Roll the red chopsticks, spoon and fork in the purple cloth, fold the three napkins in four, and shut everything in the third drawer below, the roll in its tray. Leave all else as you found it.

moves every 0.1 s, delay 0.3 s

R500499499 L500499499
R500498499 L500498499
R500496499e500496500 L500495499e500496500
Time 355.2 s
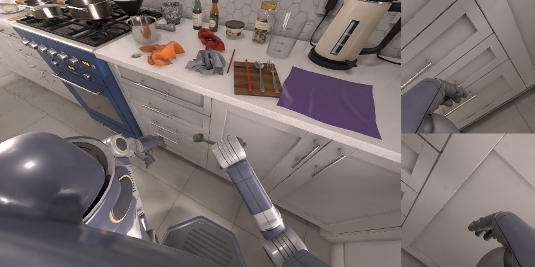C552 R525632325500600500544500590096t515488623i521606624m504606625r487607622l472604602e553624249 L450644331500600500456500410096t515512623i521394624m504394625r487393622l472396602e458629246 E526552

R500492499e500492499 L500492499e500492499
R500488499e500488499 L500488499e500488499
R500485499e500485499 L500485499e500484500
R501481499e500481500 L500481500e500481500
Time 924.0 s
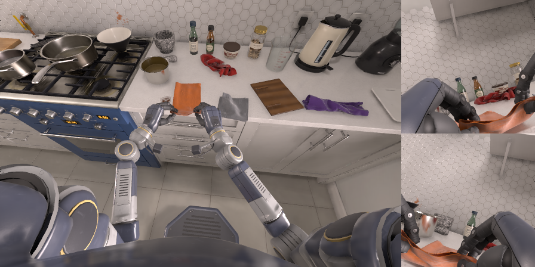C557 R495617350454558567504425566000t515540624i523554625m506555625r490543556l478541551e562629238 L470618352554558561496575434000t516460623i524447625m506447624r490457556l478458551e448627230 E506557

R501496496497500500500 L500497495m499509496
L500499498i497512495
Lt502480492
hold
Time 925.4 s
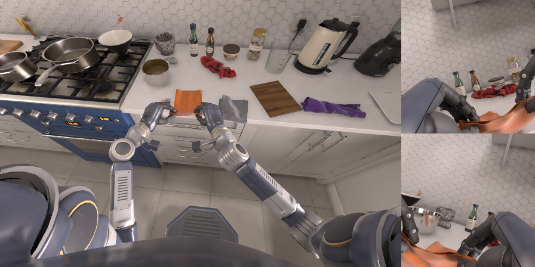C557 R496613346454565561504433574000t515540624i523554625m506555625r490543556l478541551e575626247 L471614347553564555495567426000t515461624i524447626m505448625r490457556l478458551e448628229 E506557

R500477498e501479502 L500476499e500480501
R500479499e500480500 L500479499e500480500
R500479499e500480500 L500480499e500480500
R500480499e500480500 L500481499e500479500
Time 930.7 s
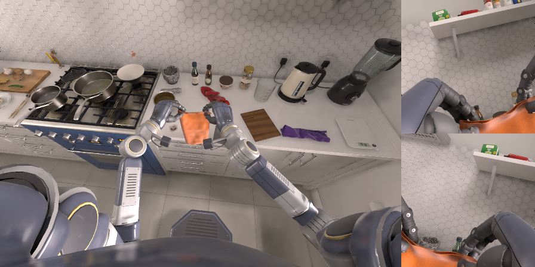C557 R505613348454565561505434575000t515540624i523554625m506555625r490543556l478541551e583622247 L480614350554565553494566425000t516461624i524447626m505448625r490457556l478458551e447628232 E506557

R522499508498501500500e527479511 L521499508498501500500
R521499509498501500500e525478511 L521499509498501500500
R521499509498502500500e523477511 L521499511498501500500
R520499510498502500500e522476512 L519499512498501500500
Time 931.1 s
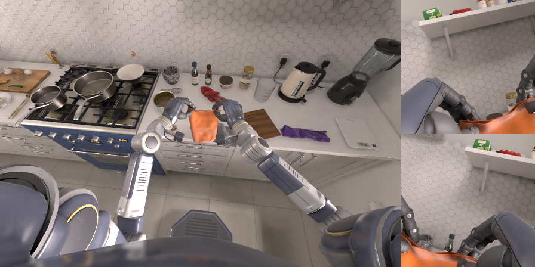C557 R515613351455566560506435576000t515540624i523554625m506555625r490543556l478541551e593615249 L490614353555566551493565424000t516461624i524447626m505448625r490457556l478458551e446629237 E506557

R519499511498501500500e520475513 L519499512498501500500
R518499512498501501500e519474513 L519499513498501500500
R519499513497501501500e517473514 L518499514497501501500
R518499514497501500500e514474513 L518499514497501501500
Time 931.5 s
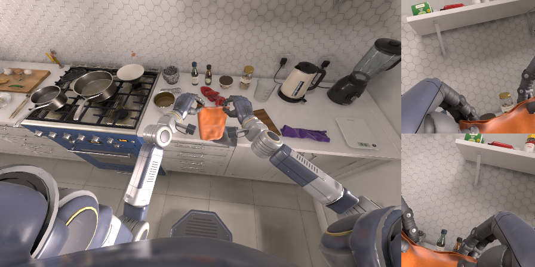C557 R524613355456568559508438578000t515540624i523554625m506555625r490543556l478541551e604606253 L499614358555568548492562422000t516460624i524447626m505448625r490457556l478458551e446629246 E506557

R518499514497502500500e513471515 L517499515498501500500
R517499514497502500500e513468516 L517499515497501500500
R516499514497501500500e511464518 L516499516497501500500
R516499515497501500500e509462519 L515499517497501500500
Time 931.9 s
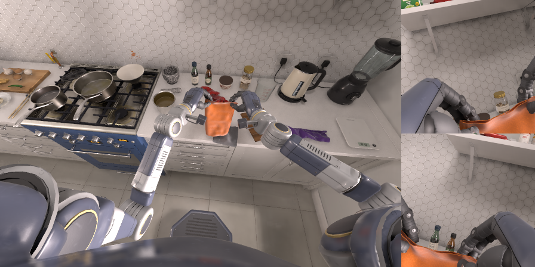C557 R533613361456570557510441580000t515540624i523554625m506555625r490543556l478541551e611594258 L508614364555570544490559420000t516460624i524447626m505448625r490457556l478458551e447629257 E506557

R514499516497501500500e506461520 L514499517497501501500
R513499517496501500500e502461521 L513499518496501501500
R512498518496501501500e498464521 L512498519496501500500
R511499519496501501500e495466521 L510499519496501500500
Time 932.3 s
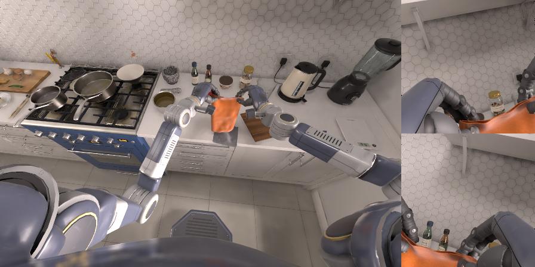C557 R540613368457572554512445583000t515540624i523554625m506554625r490543556l478541551e616579265 L515614372556572540489555417000t516460624i524447626m505448625r490457556l478458551e450627267 E506557

R509499518495501500500e492466522 L509499518496501501500
R508498517496501500500e490471520 L508499517496500501500
R507498515497501500500e491478516 L506498515497500500500
R506498512497500500500e491484513 L504499513497500500500
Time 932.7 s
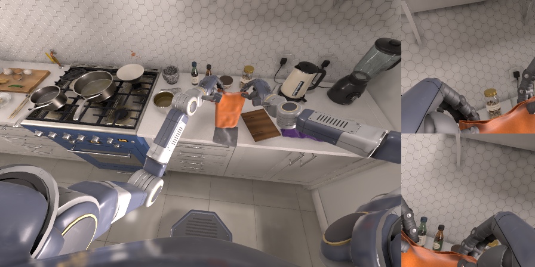C557 R546613376457575550514450586000t515540624i523554625m506554625r490543556l478541551e616563274 L521614380556575535487549414000t516460624i524447626m505448625r490457556l478458551e453623278 E506557

R504498509497500500500e492488510 L503498511498500500500
R503499507498501500500e493492509 L503499507498500500500
R502499505e495494506 L501499505
R501499503499500500500e496497505 L500499503499500500500
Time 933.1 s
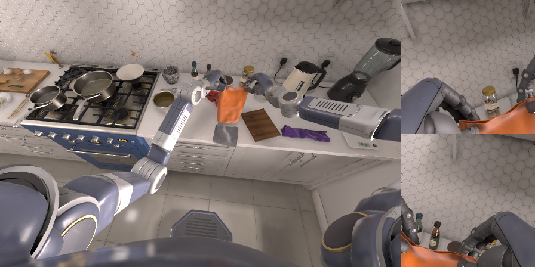C557 R550613383457578546514455588000t515540624i523554625m506554625r490543556l478541551e612553280 L525614387556578530486544412000t516460624i524447626m505448625r490457556l478458551e456618286 E506557

Re496497505
L499498499
hold
hold
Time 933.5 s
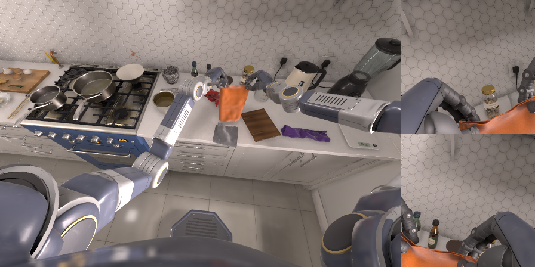C557 R551613386457578545515457589000t515540624i523554625m506554625r490543556l478541551e610550283 L526614390555578528486542410000t516460624i524447626m505448625r490457556l478458551e457616289 E506557

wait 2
R498499499 L497499499
hold
R498499498
hold
